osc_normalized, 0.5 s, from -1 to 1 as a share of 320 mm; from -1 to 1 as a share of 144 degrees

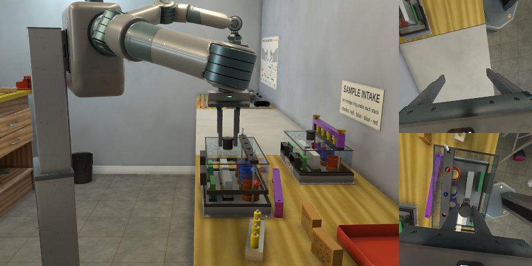R 404 -326 180, 1 1 -100, -92 40 -1, 37. L 750 275 327, 0 0 -100, -89 46 0, 128. Base. Camera -164 -1388 483, 39 89 -22, 92 -40 0

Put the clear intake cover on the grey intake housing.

[0.002, -0.001, -0.085, 0.000, 0.000, 0.000, 1.00, 0.000, 0.000, 0.000, 0.000, 0.000, 0.000, -1.00, 0.000, 0.000, 0.000]
